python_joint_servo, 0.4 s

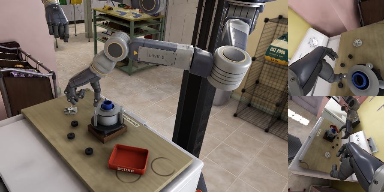R joints 68 93 -83 75 126 -84 -70, 480 -327 273, 0 0 -100, 22 98 0, 16, tips 17 25 107, 17 68 108, 6 43 74, -10 40 66, -22 39 60. L joints 19 75 -82 72 76 -56 -4, 574 -27 163, 1 0 -100, -57 82 0, 56, tips 15 -11 124, 24 -82 125, 6 -82 125, -10 -40 66, -21 -39 60. Torso joints 723. Base. Camera 913 550 567, -64 -59 -49, -71 70 7
right.servo_j([1.190, 1.632, -1.457, 1.305, 2.207, -1.470, -1.223])
right.gripper.move(0.016)
right.move_thumb(0.017, 0.025, 0.107)
right.move_index(0.017, 0.068, 0.108)
right.move_middle(0.006, 0.043, 0.074)
right.move_ring(-0.010, 0.040, 0.066)
right.move_little(-0.022, 0.039, 0.060)
left.servo_j([0.332, 1.317, -1.433, 1.265, 1.320, -0.973, -0.071])
left.gripper.move(0.056)
left.move_thumb(0.015, -0.011, 0.124)
left.move_index(0.024, -0.082, 0.125)
left.move_middle(0.006, -0.082, 0.125)
left.move_ring(-0.010, -0.040, 0.066)
left.move_little(-0.021, -0.039, 0.060)
torso.move(0.723)
base.move(0.000, 0.000, 0.000)

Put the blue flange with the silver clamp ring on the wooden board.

right.servo_j([1.188, 1.631, -1.458, 1.301, 2.206, -1.471, -1.225])
right.move_middle(0.006, 0.043, 0.075)
right.move_ring(-0.011, 0.040, 0.066)
right.move_little(-0.021, 0.039, 0.060)
left.servo_j([0.506, 1.302, -1.463, 1.524, 1.368, -1.023, -0.123])
left.move_little(-0.022, -0.039, 0.059)
